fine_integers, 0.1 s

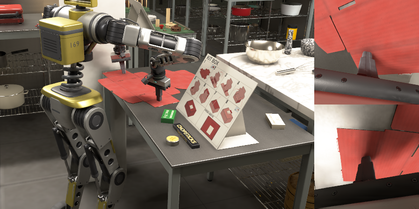R 365 -169 817, 17 8 -98, -9 99 6, 0. L 532 258 817, 19 -4 -98, -69 70 -16, 0. Base. Camera -1051 -1400 1583, 69 61 -39, 67 -74 2
36473,-16940,81664,-1194,29648,1027,0,53176,25846,81722,-11370,27468,-1655,0,0,0,0

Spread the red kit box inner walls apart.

37416,-18742,81161,-1109,29653,856,0,49960,25682,81216,-11432,27590,-1543,0,0,-2,-2
